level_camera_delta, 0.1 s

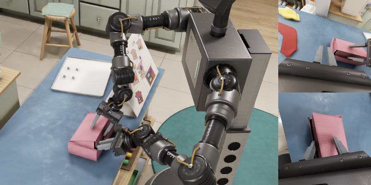R -88 1267 1302, -45 84 -29, -88 -37 29, 56. L -66 1189 1132, -82 52 23, 26 -1 96, 13. Base. Camera 1365, 4 62 78, 100 -7 0

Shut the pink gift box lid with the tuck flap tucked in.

R501501500501501498510 L501500498500500500500 B500500500
